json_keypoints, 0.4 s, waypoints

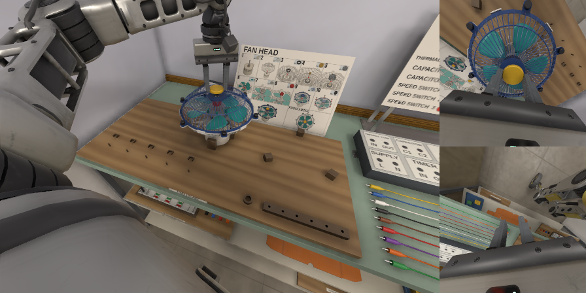R 209 -366 262, 1 -1 -100, -76 65 -1, 25. L 502 302 239, 0 0 -100, -67 74 0, 42. Base. Head 32 47. Camera 108 43 477, 58 36 -73, 53 -85 0
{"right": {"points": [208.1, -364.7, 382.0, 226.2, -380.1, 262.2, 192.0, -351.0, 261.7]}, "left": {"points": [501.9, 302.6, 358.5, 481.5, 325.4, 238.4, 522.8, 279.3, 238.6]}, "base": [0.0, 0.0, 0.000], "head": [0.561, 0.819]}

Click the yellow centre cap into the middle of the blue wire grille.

{"right": {"points": [207.9, -365.1, 382.4, 226.1, -380.2, 262.7, 192.2, -350.8, 262.2]}, "left": {"points": [502.7, 302.0, 355.0, 485.9, 321.1, 234.9, 520.6, 282.5, 235.1]}}
